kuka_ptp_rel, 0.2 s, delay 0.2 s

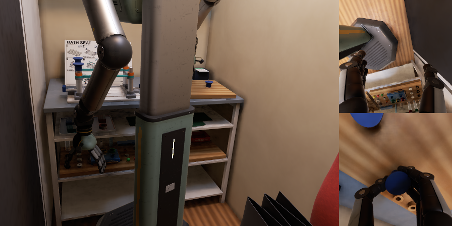R joints 77 68 -123 64 -46 13 -16, 424 -631 876, 0 -1 -100, -34 94 -1, 25, tips 0 -19 143, 23 13 145, 0 23 147, -23 13 145. L joints -48 1 0 95 0 -47 -131, 75 250 670, 0 2 -100, 66 75 2, 126, tips 0 76 145, 23 -74 147, 0 -74 147, -23 -74 147. Torso joints 909. Base. Camera -900 644 1301, 71 -61 -35, -63 -78 6

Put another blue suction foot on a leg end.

R: PTP_REL {A1 3.10, A2 0.64, A3 2.24, A4 6.39, A5 -4.88, A6 -3.03, A7 3.27}
R: GRIP(9.6)
R: SET_index({index_x 0.0, index_y -1.5, index_z -0.8})
R: SET_middle({middle_x 0.0, middle_y -1.3, middle_z -0.4})
R: SET_ring({ring_x 0.0, ring_y -1.1, ring_z -0.5})
L: PTP_REL {A1 0.03, A2 0.00, A3 -0.02, A4 0.01, A5 0.03, A6 -0.07, A7 -0.01}
